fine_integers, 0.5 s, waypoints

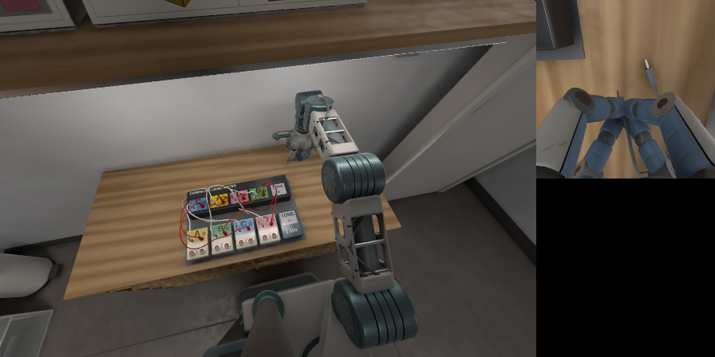R 171 660 80, 0 0 -100, 73 68 0, 4, tips 0 -11 155, 8 0 157, 0 12 158, -15 0 159. Base. Head 78 60. Camera -46 229 696, 10 49 -87, 98 -21 0
17086,65998,7990,12581,28782,-65,417,0,-1079,15501,779,0,15650,0,1239,15768,-1467,0,15915,0,0,0,13625,10480

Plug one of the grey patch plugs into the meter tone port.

14720,63284,14755,11575,27953,2134,0,0,1606,13580,-3339,0,11890,0,-3130,11982,3303,0,11825,3,0,-2,13621,10480
